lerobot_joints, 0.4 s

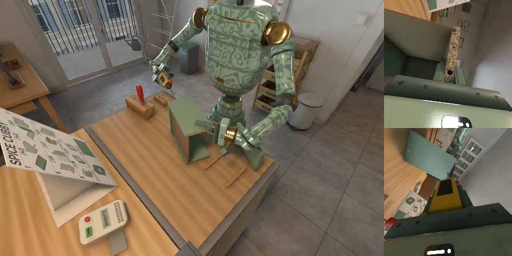R joints 18 50 -30 108 149 -41 -32, 455 -139 203, 37 93 0, -62 25 74, 42. L joints 35 37 -21 70 152 -74 -159, 579 229 200, 40 -92 1, -1 1 100, 16. Torso joints 348. Base. Camera 982 613 704, -51 -53 -68, -72 70 -1
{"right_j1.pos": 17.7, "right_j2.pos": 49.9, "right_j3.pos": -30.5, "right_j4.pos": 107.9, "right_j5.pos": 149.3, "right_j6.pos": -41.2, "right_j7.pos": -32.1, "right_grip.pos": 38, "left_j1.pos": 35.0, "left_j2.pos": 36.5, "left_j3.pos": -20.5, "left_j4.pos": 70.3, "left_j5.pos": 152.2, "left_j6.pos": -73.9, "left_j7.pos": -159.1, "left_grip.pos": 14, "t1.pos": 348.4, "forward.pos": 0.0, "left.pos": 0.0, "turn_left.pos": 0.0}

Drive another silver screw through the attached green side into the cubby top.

{"right_j1.pos": 17.6, "right_j2.pos": 47.9, "right_j3.pos": -29.2, "right_j4.pos": 107.0, "right_j5.pos": 147.1, "right_j6.pos": -42.5, "right_j7.pos": -30.0, "right_grip.pos": 29, "left_j1.pos": 35.1, "left_j2.pos": 36.5, "left_j3.pos": -21.0, "left_j4.pos": 69.8, "left_j5.pos": 151.9, "left_j6.pos": -74.2, "left_j7.pos": -158.8, "left_grip.pos": 0, "t1.pos": 348.1, "forward.pos": 0.0, "left.pos": 0.0, "turn_left.pos": 0.0}
